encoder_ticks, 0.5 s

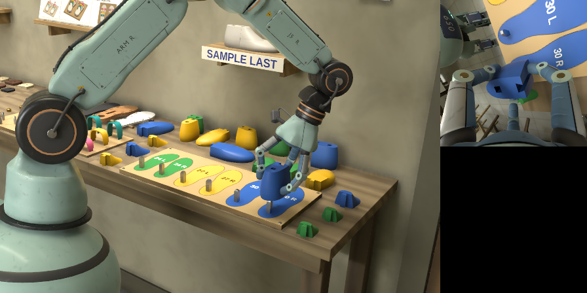R joints 38 31 92 9 73 8, 333 -261 86, -28 28 -92, 56 -73 -40, 53, tips 0 -33 146, 30 17 146, -31 18 146. Torso joints 205. Base. Camera -596 -747 552, 77 53 -35, 57 -82 3
2483,2401,3092,2153,2877,2141,53,0,-33,146,30,17,146,-31,18,146,205,0,0,2048

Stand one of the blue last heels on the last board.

2482,2403,3101,2155,2862,2124,38,0,-20,142,11,9,139,-13,6,139,205,0,0,2048
